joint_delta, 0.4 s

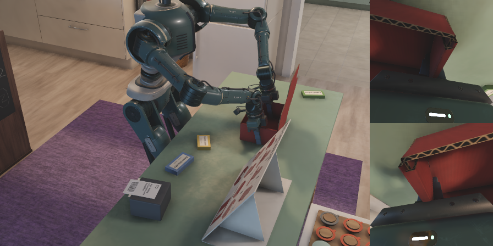R joints 72 29 -98 86 61 -65 64, 521 -124 797, 25 1 -97, -3 100 0, 9. L joints 89 21 -124 88 73 -51 78, 512 105 802, 26 0 -97, -1 100 0, 10. Torso joints 412. Base. Camera 842 -1604 1812, -35 77 -53, 91 42 0

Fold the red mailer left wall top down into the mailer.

R485495493487483522506491 L486498498483496510488496 T499 B500500500
